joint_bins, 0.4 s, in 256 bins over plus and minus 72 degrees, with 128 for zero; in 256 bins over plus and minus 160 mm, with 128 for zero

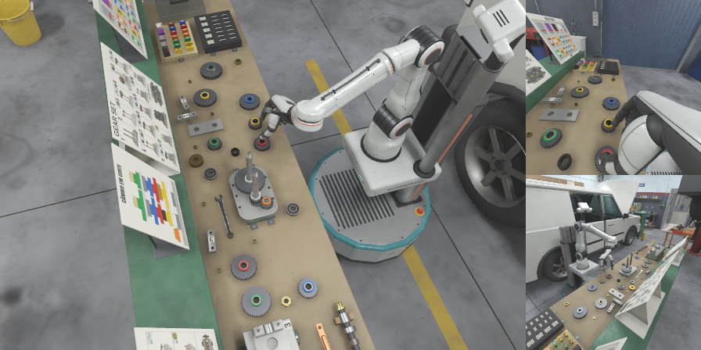R joints -13 -4 112 -73 91 117, 560 -69 918, 45 -13 -88, -29 -96 -1, 41, tips 21 23 176, 21 110 178, 9 61 105, -14 57 93, -30 55 85. Torso joints 286. Base. Camera 825 801 2060, -15 -50 -85, -96 28 1

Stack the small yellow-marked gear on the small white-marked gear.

138 125 134 130 116 127 76 128 128 128 128 128 128 128 128 128 128 128 128 128 128 128 128 128 128 128
